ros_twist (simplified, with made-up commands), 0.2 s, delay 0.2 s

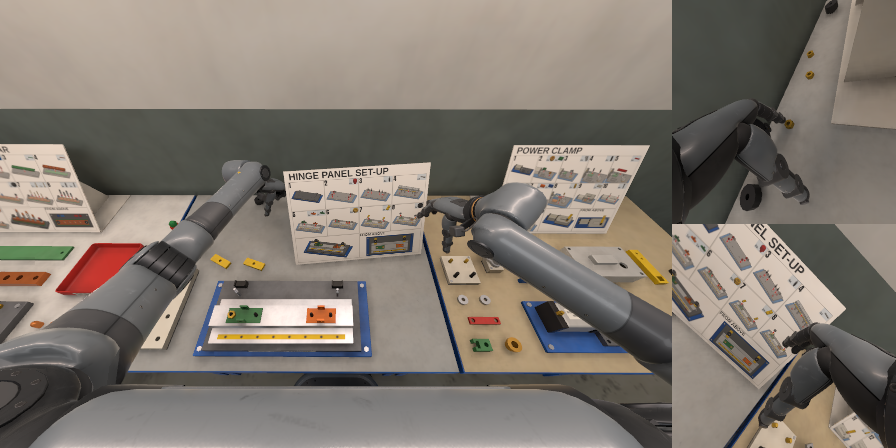R 482 -264 181, 0 -1 -100, 97 26 0, 96, tips 17 -13 122, 29 106 123, 6 107 125, -18 107 121. L 707 214 37, -5 5 -100, -76 64 7, 71, tips 17 13 122, 29 -105 124, 6 -43 74, -13 -40 67. Base. Head 0 52. Camera 125 0 664, 61 0 -79, 0 -100 0

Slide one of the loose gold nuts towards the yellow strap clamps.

right_twist: {linear: {x: 0.025, y: 0.033, z: 0.230}, angular: {x: 0.00, y: 0.00, z: 0.00}}
right_gripper: {position: 0.096}
right_thumb: {thumb_x: 0.001, thumb_y: 0.029, thumb_z: 0.010}
right_index: {index_x: 0.000, index_y: -0.015, index_z: 0.005}
right_middle: {middle_x: 0.000, middle_y: -0.009, middle_z: 0.000}
right_ring: {ring_x: 0.000, ring_y: -0.009, ring_z: 0.000}
left_twist: {linear: {x: 0.003, y: -0.002, z: -0.022}, angular: {x: 0.00, y: 0.00, z: 0.00}}
left_gripper: {position: 0.071}
left_thumb: {thumb_x: 0.000, thumb_y: 0.000, thumb_z: 0.000}
left_index: {index_x: 0.000, index_y: 0.000, index_z: 0.000}
left_middle: {middle_x: 0.000, middle_y: 0.000, middle_z: 0.000}
left_ring: {ring_x: 0.000, ring_y: 0.000, ring_z: 0.000}
cmd_vel: {linear: {x: 0.000, y: 0.000}, angular: {z: 0.00}}
head: {pan: 0.00, tilt: 0.00}
